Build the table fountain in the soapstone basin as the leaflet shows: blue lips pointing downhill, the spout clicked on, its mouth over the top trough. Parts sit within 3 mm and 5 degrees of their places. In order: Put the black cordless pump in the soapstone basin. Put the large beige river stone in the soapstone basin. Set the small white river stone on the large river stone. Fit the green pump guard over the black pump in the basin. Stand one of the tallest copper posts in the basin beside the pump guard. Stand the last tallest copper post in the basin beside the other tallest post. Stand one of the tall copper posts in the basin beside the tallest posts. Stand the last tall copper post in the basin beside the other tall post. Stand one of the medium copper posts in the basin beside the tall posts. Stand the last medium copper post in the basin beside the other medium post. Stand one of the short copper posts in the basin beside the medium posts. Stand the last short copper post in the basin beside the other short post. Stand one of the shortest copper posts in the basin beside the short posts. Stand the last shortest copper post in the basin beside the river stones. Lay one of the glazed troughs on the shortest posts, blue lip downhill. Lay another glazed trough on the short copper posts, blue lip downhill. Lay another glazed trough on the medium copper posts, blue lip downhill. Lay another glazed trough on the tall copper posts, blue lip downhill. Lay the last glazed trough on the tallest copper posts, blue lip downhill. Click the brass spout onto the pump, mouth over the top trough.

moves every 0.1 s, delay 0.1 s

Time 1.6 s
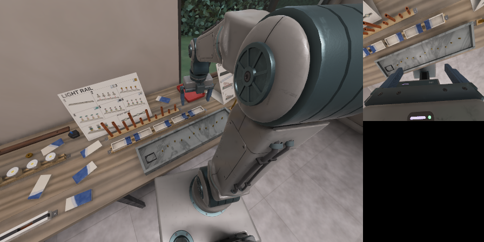C552 R516607362500600501597500523110e529517281 E487553

hold
E508500
E529501
E560501
E594502
E623503
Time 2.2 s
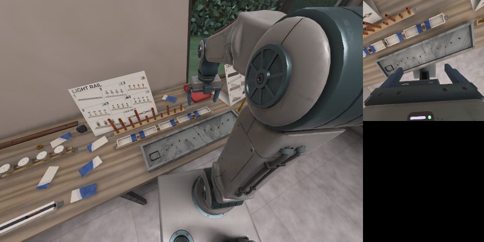C552 R534607358500600501600500509110e535517276 E495553

E644503
E654504
E653504
E640503
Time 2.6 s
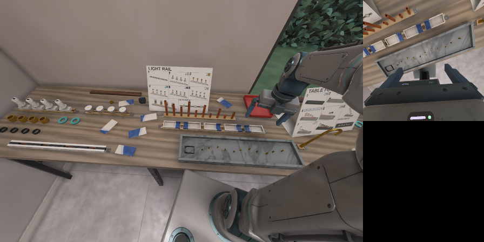C553 R599606319500600501587500452110e554517250 E529554

E618503
E586502
E551501
hold
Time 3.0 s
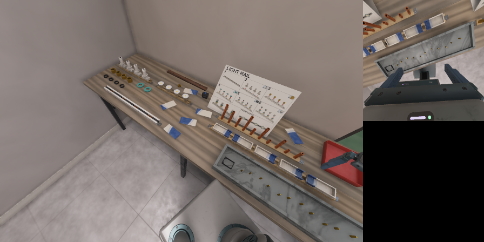C553 R627606263501600501555500416110e555517223 E557554

hold
hold
hold
hold
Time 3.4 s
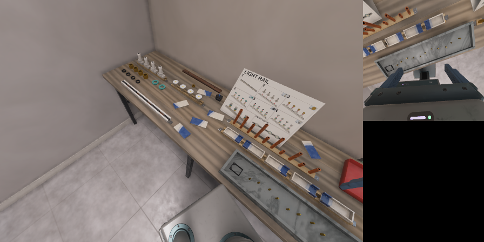C553 R628606257501600501550500413110e555517221 E560554

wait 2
B500500495
B499500488
B498500478
R500500499 B496500470
B496500462
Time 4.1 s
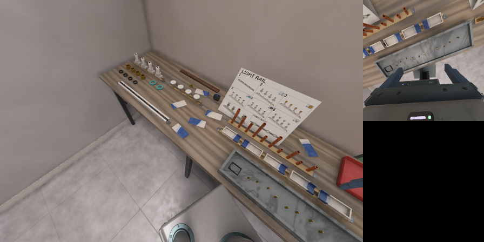C553 R628606257501600501550500413110e554517221 E560554

B495500455
B495500448
B494500442
R500500499 B493500436
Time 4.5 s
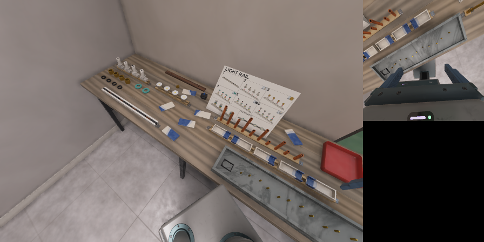C553 R628606256501600501550500413110e554517221 E560554

B492500431
B492501425
B492501421
R501500500 B491501418
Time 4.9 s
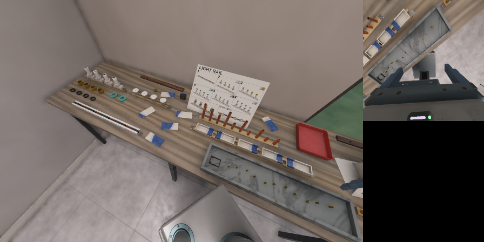C553 R628606256501600501550500413110e555517221 E560554

B491501416
B491501413
B491501412
B490501413
